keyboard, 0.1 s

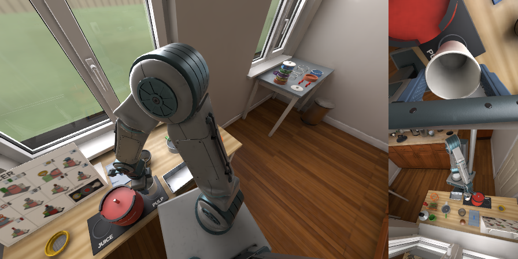R -226 621 214, 0 100 1, -22 -1 97, 79. Base. Camera 775, 0 75 66, 100 0 0

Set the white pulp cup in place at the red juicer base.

> f9 x6
